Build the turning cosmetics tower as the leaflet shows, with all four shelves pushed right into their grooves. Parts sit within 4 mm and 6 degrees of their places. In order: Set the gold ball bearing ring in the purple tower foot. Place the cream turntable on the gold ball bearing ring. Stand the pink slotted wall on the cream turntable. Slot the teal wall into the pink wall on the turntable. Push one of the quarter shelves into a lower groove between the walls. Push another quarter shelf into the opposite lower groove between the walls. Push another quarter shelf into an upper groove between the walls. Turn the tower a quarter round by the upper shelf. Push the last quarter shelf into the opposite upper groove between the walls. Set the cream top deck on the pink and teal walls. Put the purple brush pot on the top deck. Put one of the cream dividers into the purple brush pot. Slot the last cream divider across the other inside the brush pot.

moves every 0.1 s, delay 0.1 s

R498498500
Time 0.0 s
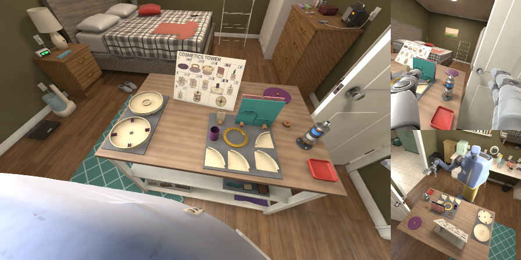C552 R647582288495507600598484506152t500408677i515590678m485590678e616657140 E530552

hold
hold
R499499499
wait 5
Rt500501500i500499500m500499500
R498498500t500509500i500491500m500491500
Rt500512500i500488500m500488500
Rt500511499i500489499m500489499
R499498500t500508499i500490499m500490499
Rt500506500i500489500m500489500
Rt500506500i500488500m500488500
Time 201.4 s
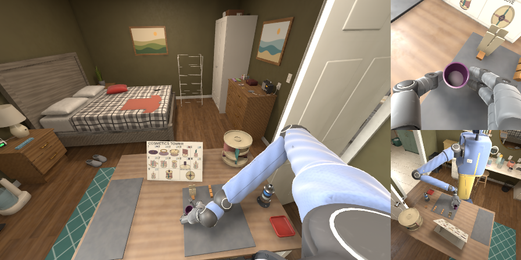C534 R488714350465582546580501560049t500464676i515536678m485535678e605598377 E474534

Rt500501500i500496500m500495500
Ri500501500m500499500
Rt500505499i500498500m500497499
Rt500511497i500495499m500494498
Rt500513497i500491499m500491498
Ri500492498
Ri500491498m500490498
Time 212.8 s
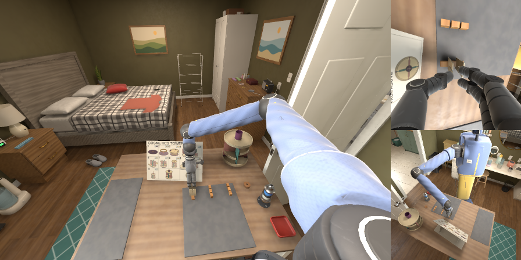C534 R489699389502596474511474404009t500483676i515515678m485515678e577568391 E474534

hold
hold
hold
R499502501
R500503502
hold
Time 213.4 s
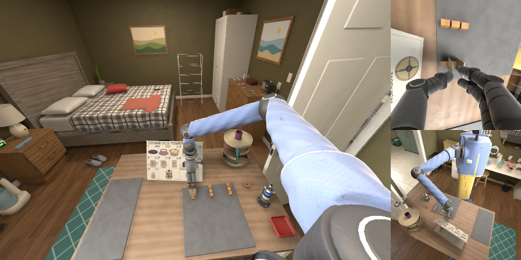C534 R490699389502596474511474404009t500483676i515515678m485515678e577568391 E474534

R500502501
hold
hold
R500507501
R501513501500501499500
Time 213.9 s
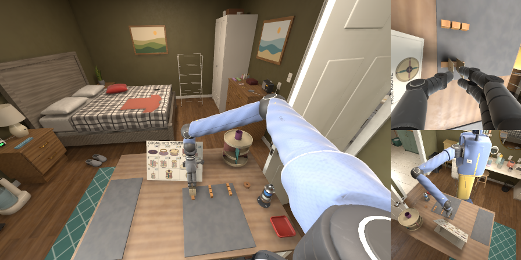C534 R490699389502596474511474404009t500483676i515515678m485515678e578568391 E474534

R501514501
R499511501
R499510501
R499510501
R499509503
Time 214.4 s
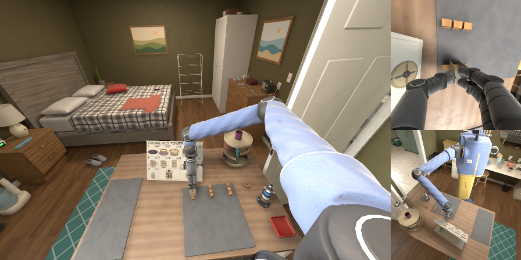C534 R491705390503596474510474404009t500483676i515515678m485515678e577571391 E474534

R498508504
hold
hold
hold
Rt500504500i500495500m500495500
hold
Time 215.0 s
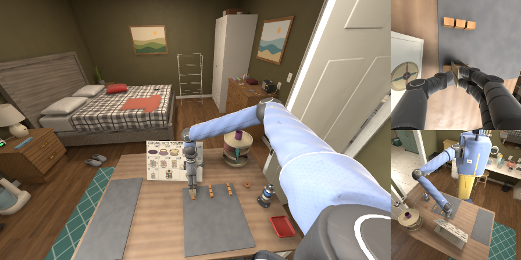C534 R491707390503596474510474404009t500483676i515515678m485515678e576572391 E474534

R499502501t500504501i500495500m500494500
Rt500504501i500495500m500495500
Rt500501500i500499500m500499500
Rt500503498i500498499m500497498
Rt500505497i500496498m500494497
Rt500507496i500495497
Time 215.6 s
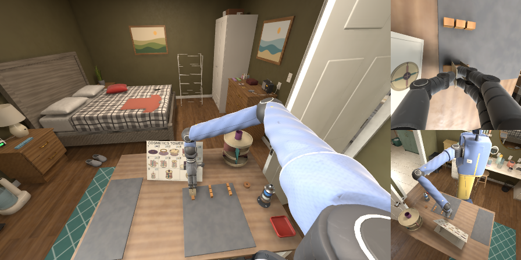C534 R491707391503596474510474404000t500488677i515510678m485510679e576572391 E474534

hold
Rt500507497i500495498m500493497
hold
R498500500
hold
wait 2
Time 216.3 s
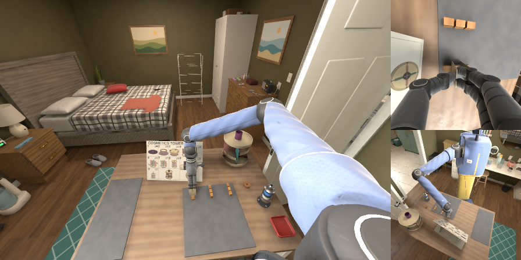C534 R491707390503596474510474404000t500488676i515509678m485509678e576572391 E474534

R498497500504500501500
R498493499508500501500
R498491498510500501500
R498491498509500500500
R499487499507500500500
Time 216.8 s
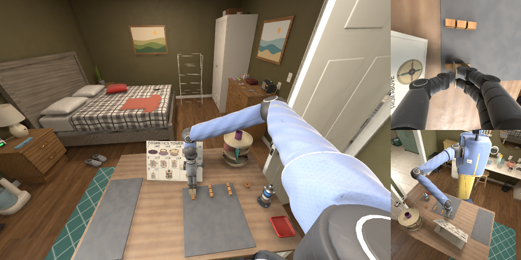C534 R490703390501599486511486402000t500488676i515509678m485509678e580570390 E474534

R499481501505500500500e523486494
R502473504e526481493
R507466508500501500500e531479491
R520466520500502501500e544480486
R533468530500502501500e553480482
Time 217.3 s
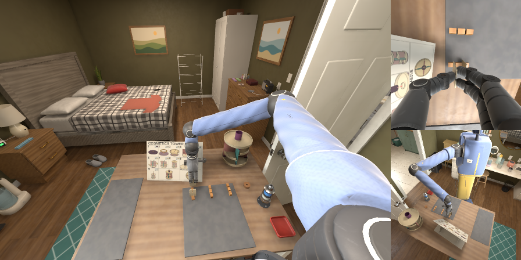C534 R493691393500600491510491401000t500488676i515509678m485509678e585563390 E474534

R541470535499502501500
R541470538499502501500
R542471539500503501500
R542470538500503501500e548486475
R542469538500503501500
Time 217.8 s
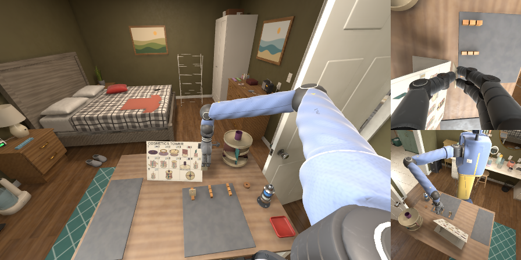C534 R517672413496599491505491401000t500488676i515509678m485509678e608552379 E474534

R541469537500502501500
R542469537500502501500
R542469537500503501500e532492479
R542469538500503501500e528492481
R541469539501503501500e522493484
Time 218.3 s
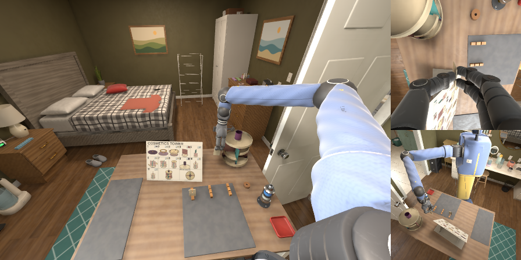C535 R539655432492599491501491400000t500488676i515509678m485509678e620546371 E474534

R542470538500503501500e519494486
R542470538500502501500e513494490
R542470538500502500500e508492493
R541471538500503500500e503489496
R541470538500503500500e498482498
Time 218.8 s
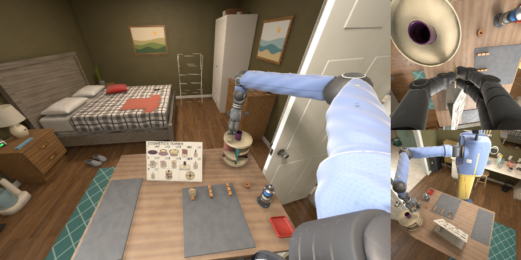C535 R560640450488599491497490401000t500488676i515509678m485509678e623541368 E474534

R540469537501503501500e493477501
R536472534e487477504
R531477529501502500500e484483507
R521492520e485496510
R512507513500501499500e488505509
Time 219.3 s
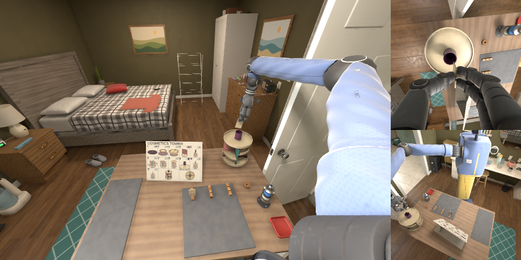C535 R579626467485598491493490401000t500488676i515509678m485509678e618529369 E474534

R504518506
R499519503
R498513501
R498506500
hold
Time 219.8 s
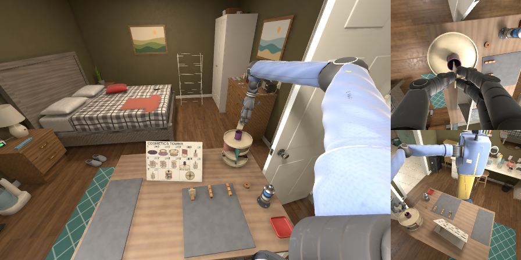C535 R582632469486599491492490401000t500488676i515509678m485509678e615530371 E474534

hold
hold
hold
R497502499500500500500
hold
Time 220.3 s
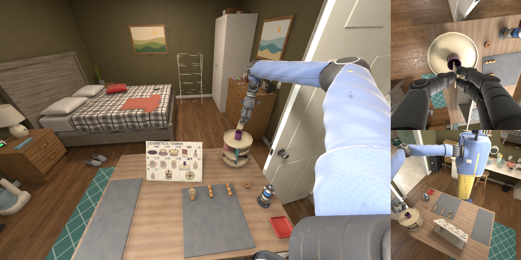C535 R582632469486599492492491401000t500488676i515509678m485509678e616530370 E474534

hold
hold
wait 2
R496502500t500508497m500495498
hold
hold
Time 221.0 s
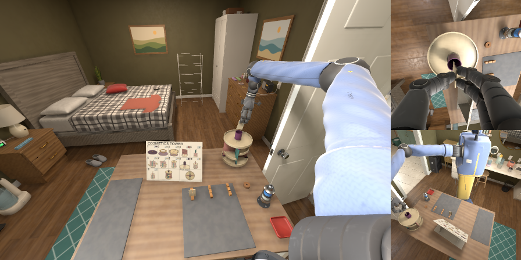C535 R582633469486599492492491401000t500488676i515509678m485509678e616530370 E474534

hold
R498503499
R498505498499499501500
R498507498
R498507499499498501500
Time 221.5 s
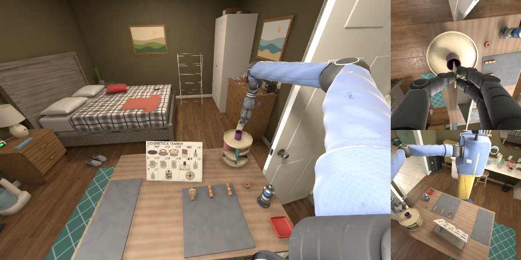C535 R582634469485598491493490401000t500489676i515509678m485509678e616531371 E474534

R498507499
R498507499499499500500
R498507499
R497507499499500500500
R498507499
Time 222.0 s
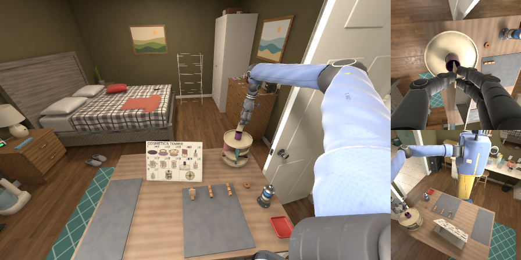C535 R582636468485598490495489401000t500489676i515509678m485509678e615532371 E474534

R499506499
R499505499500500499500
R497504500500500496500
R494503500499500494500
R492502500499500494500
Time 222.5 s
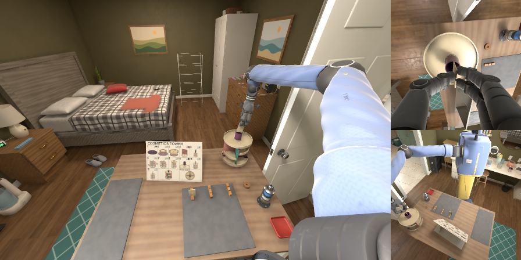C535 R582638468488599490495489401000t500489676i515509678m485509678e615533371 E474534

R492502500499500493500
R493503500499500493500
R493504501499500495500
R495506501499500497500
R497506500
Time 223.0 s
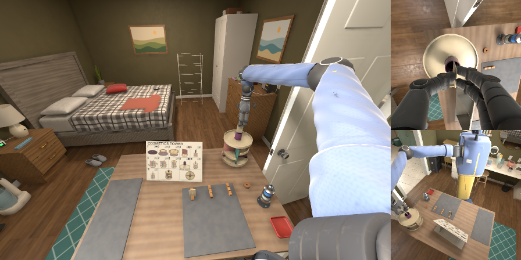C535 R580639468498599488493488401000t500489676i515509678m485509678e609531375 E474534

hold
hold
hold
hold
hold
R497500499
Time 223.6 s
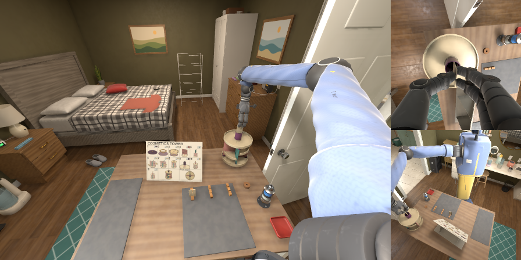C535 R580640468498599488493488401000t500489676i515509678m485509678e607531375 E474534

hold
hold
R497502500
R497502500500500500500
hold
R498507500
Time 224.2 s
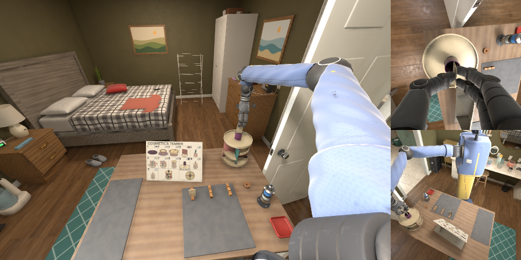C535 R580640468498599488493488401000t500489676i515509678m485509678e608531375 E474534

R498516500
R498523500
R498526500
R498523500
R498518499
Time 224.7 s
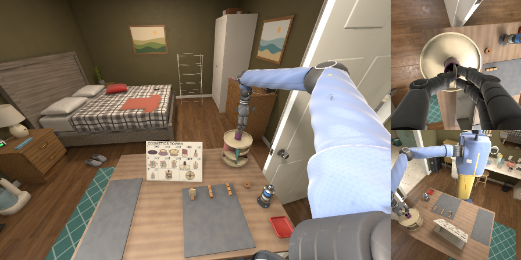C535 R580647468498599488494488401000t500489676i515509678m485509678e607535377 E474534

R498510499
hold
hold
R497501499
hold
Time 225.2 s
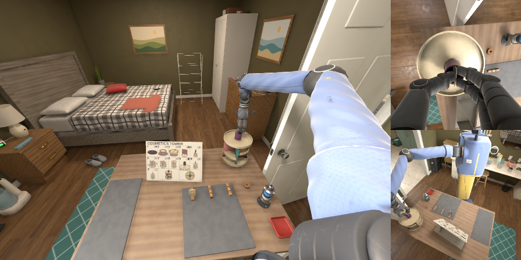C535 R580652468498599488494488401000t500489676i515509678m485509678e608537376 E474534

Rt500504498i500497499m500498499
Rt500499500i500499500m500499500
Rt500498500i500502500m500501500
Rt500498500i500503500m500503500
Rt500497500i500504500m500504500
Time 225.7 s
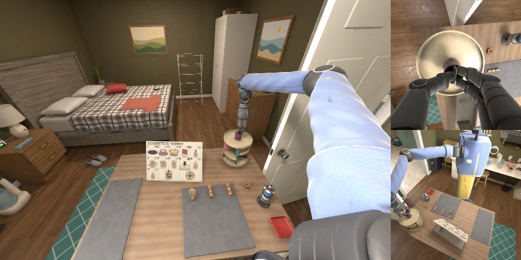C535 R580652468498599488494488401001t500487676i515510678m485510678e608537377 E474534

Rt500495500i500505500m500506500
Rt500496500m500505500
Ri500503500
hold
hold
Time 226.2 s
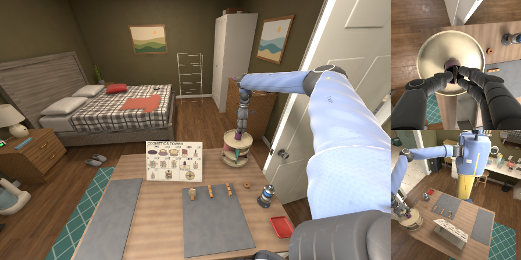C535 R580652468498599488494488401012t500482676i515516678m485516678e608537376 E474534

Ri500501500
hold
hold
hold
hold
R498503501
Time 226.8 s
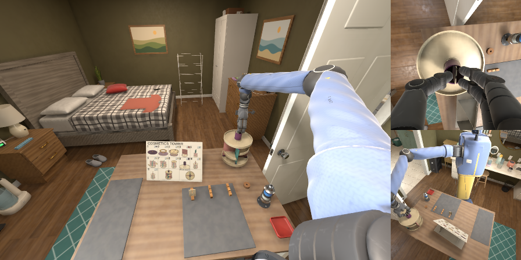C535 R580652468498599488494488401013t500482676i515517678m485517678e608537376 E474534

hold
R498502500
hold
hold
R498491500
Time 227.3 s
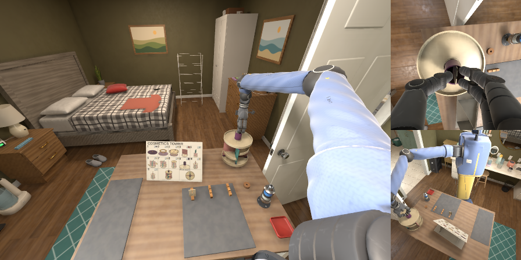C535 R580652468498599488494488401012t500482676i515517678m485517678e608537376 E474534

R496482498501500500500t500496500i500503500m500504500e503497498
R487485487504500502500e526498484
R476496473508499504500i500503500e547507472
R468502462511499506500e557514464
R460503456511498507500e555518462
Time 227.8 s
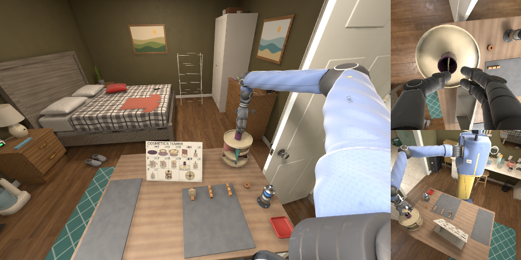C535 R572647459494600499495499400020t500478676i515520678m485520678e624535365 E474534

R455505453511498508500e551523462
R452508452511498508500e546525463
R452514452510498510500e544526462
R454519453508497512500
R457526455505497515500
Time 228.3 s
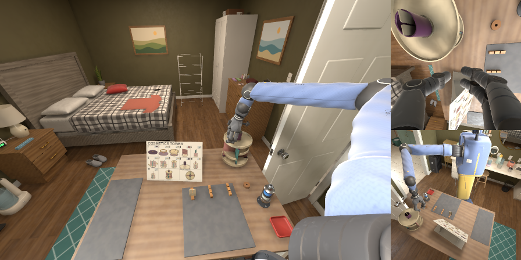C534 R550651436479596518497518402020t500478676i515521678m485521678e643545353 E474534

R459532457502496517500
R461537460499495519500
R463542461496495521500
R465546462494494522500
R466546463494494522500e516519483
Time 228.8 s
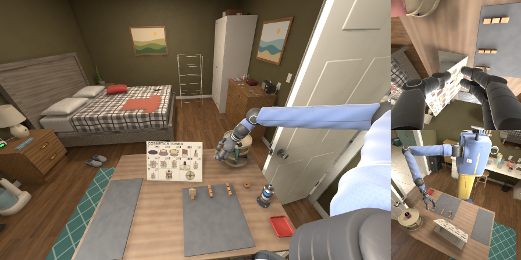C534 R529670414449585513499515401020t500478676i515521678m485521678e651556345 E474534

R467546464494494523500e508517490
R467546464494494523500
R470544466495494521500
R472541468495495519500e490519511
R474539471495496518500e484522516
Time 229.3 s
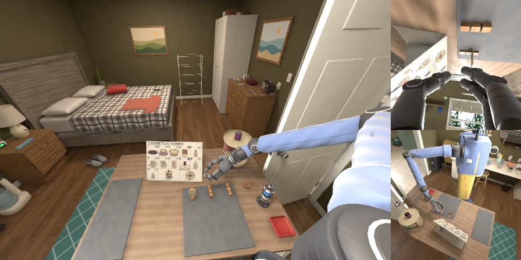C534 R514689397424565500505506400020t500478676i515521678m485521678e648563348 E474534

R475537473496496517500
R477534475496496515500
R482527481497497512500
R487519487498499509500e496527499
R493511493e503520493
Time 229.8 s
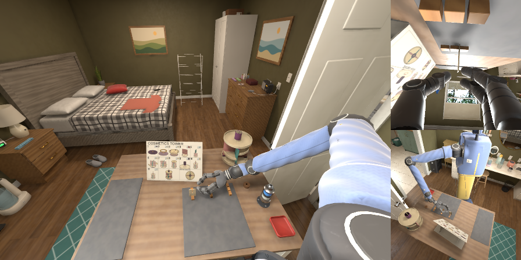C534 R503703384410543490511500401020t500478676i515521678m485521678e637575358 E474534

hold
R498501500
hold
hold
hold
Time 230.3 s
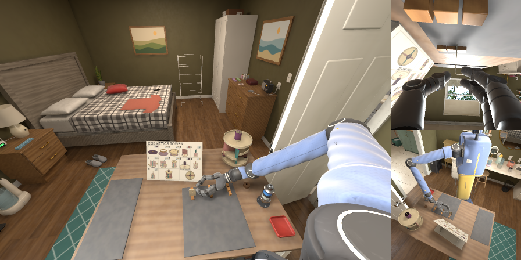C534 R502705383409541490511500401020t500478676i515521678m485521678e637580358 E474534

hold
hold
hold
R499502501
hold
R499501501
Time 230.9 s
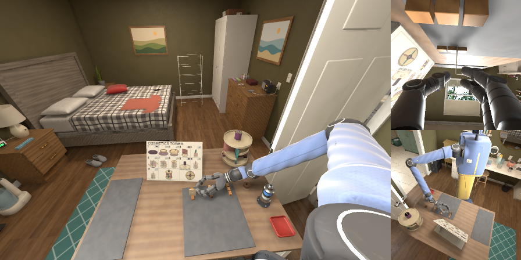C534 R502705383409541490511500401020t500478676i515521678m485521678e636580358 E474534

hold
hold
hold
R493506500500499499500e503506496
R487510499e501513496
R484513499500499499500
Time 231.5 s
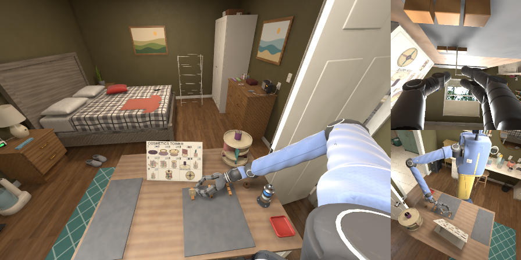C534 R500706383410541489512500401020t500478676i515521678m485521678e636580358 E474534

R486513499
R487512500500500499500
R489510500
R494506500
R497503499
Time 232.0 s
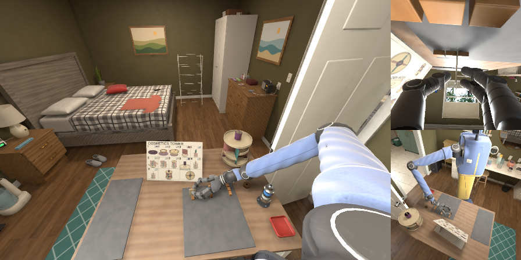C534 R495711382410542489512500401020t500478676i515521678m485521678e631586361 E474534

hold
hold
hold
Rt500504500i500495500m500495500
hold
